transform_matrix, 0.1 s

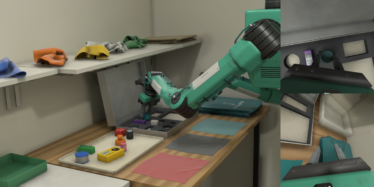R 409 -345 106, 59 -55 -59, 1 -73 69, 49. L 671 -138 48, 33 -18 -93, -46 -89 0, 38. Base. Camera -29 1687 585, 36 -91 -21, -93 -36 -4
right matrix: 0.810 0.005 0.587 0.409 0.406 -0.727 -0.554 -0.345 0.424 0.686 -0.591 0.106; gripper: 0.049
left matrix: 0.824 -0.458 0.333 0.671 -0.423 -0.889 -0.176 -0.138 0.377 0.004 -0.926 0.048; gripper: 0.038
base: 0.000 0.000 0.000

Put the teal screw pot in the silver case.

left matrix: 0.824 -0.458 0.333 0.671 -0.423 -0.889 -0.176 -0.138 0.377 0.004 -0.926 0.046; gripper: 0.032
